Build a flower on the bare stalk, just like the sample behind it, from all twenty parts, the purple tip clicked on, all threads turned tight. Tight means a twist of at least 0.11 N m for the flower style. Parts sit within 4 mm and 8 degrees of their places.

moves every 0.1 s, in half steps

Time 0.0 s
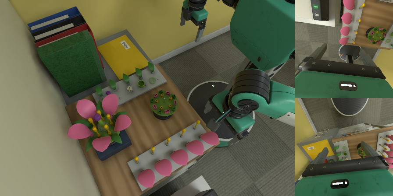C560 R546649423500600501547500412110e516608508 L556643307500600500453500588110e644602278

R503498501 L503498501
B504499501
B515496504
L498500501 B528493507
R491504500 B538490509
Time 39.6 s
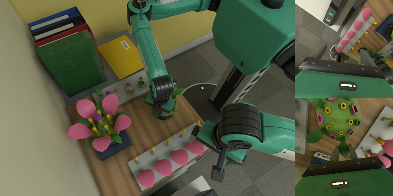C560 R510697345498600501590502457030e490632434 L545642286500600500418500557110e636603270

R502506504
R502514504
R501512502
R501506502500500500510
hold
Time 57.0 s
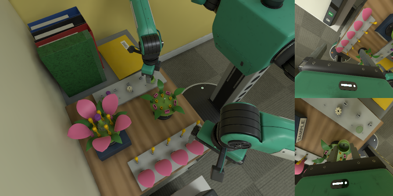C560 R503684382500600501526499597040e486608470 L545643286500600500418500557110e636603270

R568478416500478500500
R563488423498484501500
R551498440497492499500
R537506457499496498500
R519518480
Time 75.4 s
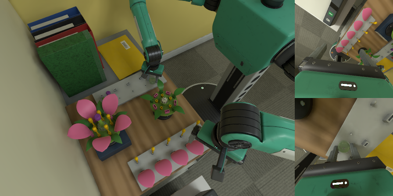C560 R505723408500600500405500530040e484633491 L545642286500600500418500557110e636603270

R501442502
R502412499e505452511
R504392494e507440505
R511388472503500501500
R519396448
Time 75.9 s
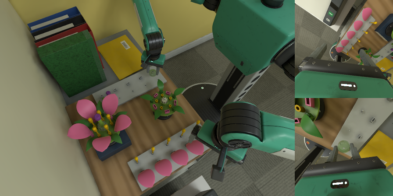C560 R506700405500600500405500530040e486621492 L545642287500600500418500557110e636603270

R525414423
R530432406
R535452394e502468386
R535466389e508478378
R535484394e512490383
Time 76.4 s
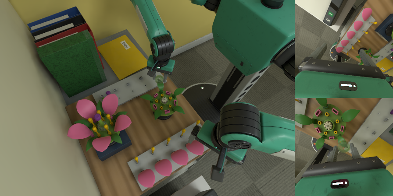C560 R513683379500600501405499530041e486611465 L545643286500600500418500557110e636603270

R533502404
R524524430
R513538458
R506540484
R504532498
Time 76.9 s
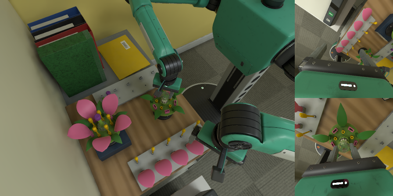C560 R518689362499600501405499530040e488614447 L545643286500600500418500557110e636603270

R502522504500500500500
R500514504
R499508503
hold
hold
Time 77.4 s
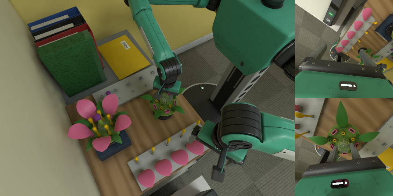C560 R518693362500600501405499530040e488616446 L545643286500600500418500557110e636603270

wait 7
R502498504
hold
hold
hold
R500502504
R500506504
R502508504
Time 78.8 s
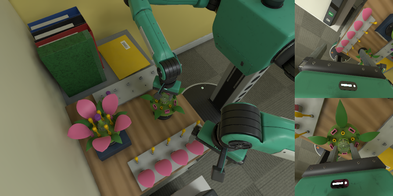C560 R518694363500600501405499530040e488617446 L545643286500600500418500557110e636603270

R502508504
R501508502
R501508502
R501506502
hold
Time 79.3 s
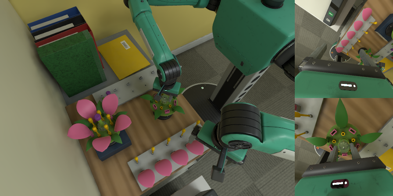C560 R518696363499600501405499530040e488618446 L545643286500600500418500557110e636603270

hold
hold
R502504504
R502510504
R500508504
R499504503499500498510
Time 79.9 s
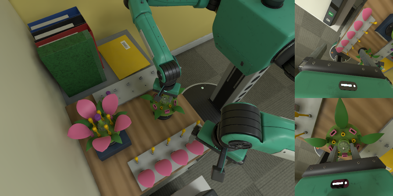C560 R518698363500600501405499530040e487619445 L545643286500600500418500557110e636603270

R501500502499500498509
hold
hold
hold
hold
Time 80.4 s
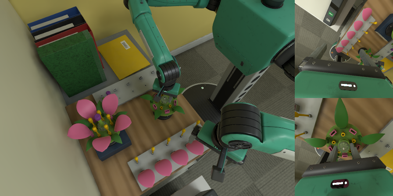C560 R518698363500600501405500530049e487620446 L545643286500600500418500557110e636603270

hold
hold
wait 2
R500474504500502500500
R497448504500506500500
R485434505498516501500
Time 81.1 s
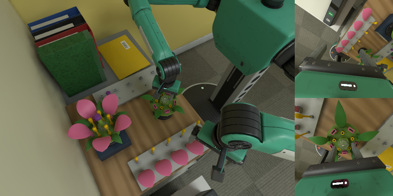C560 R517691363500600501406500533049e488617447 L545643286500600500418500557110e636603270

R467434505500530500500
R437444508500554500500e502468526
R413456509500576500478e501472529
R403472511500588500500
R403484511500594500500
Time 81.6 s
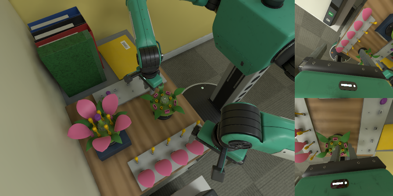C560 R497679365501600500444500583028e488609454 L545643286500600500418500557110e636603270

R405492511500596500500
R403498511501596502500
R403504511501596502500
R405508511499596503500e500502496
R405514511499596503500e500506487
